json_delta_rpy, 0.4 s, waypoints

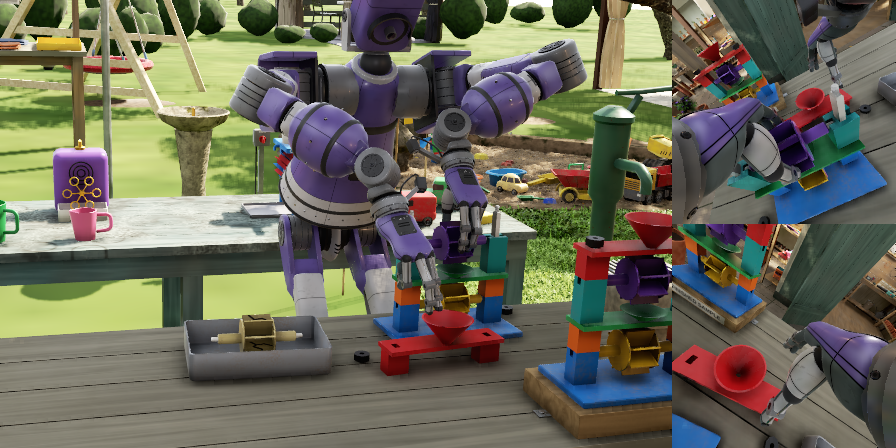R 685 -132 142, -1 10 -100, 100 7 0, 96, tips 15 -13 123, 24 106 124, 6 106 125, -10 40 66. L 512 18 180, 1 -10 -99, -100 -6 0, 58, tips 16 -11 124, 23 -88 125, 6 -80 124, -10 -43 56. Base. Camera 2097 -772 665, -91 32 -25, 32 95 4

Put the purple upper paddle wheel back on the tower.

{"right": {"position": {"x": 0.2, "y": 0.1, "z": -0.2}, "thumb": {"thumb_x": 0.1, "thumb_y": -0.1, "thumb_z": 0.0}, "index": {"index_x": -0.1, "index_y": 0.0, "index_z": 0.0}, "middle": {"middle_x": -0.1, "middle_y": -0.3, "middle_z": -0.3}, "ring": {"ring_x": -0.1, "ring_y": 0.5, "ring_z": -0.4}}, "left": {"position": {"x": -0.2, "y": 0.1, "z": -0.8}, "rotation": {"roll": 0.0, "pitch": 0.1, "yaw": 0.0}, "grip": 0.77, "thumb": {"thumb_x": -0.5, "thumb_y": 10.7, "thumb_z": 0.0}, "index": {"index_x": 0.0, "index_y": -8.8, "index_z": 0.0}, "middle": {"middle_x": 0.0, "middle_y": -10.9, "middle_z": 0.5}, "ring": {"ring_x": 0.0, "ring_y": 1.0, "ring_z": 3.5}}, "base": {"forward": 0.0, "left": -0.1, "turn_left": 0.0}}
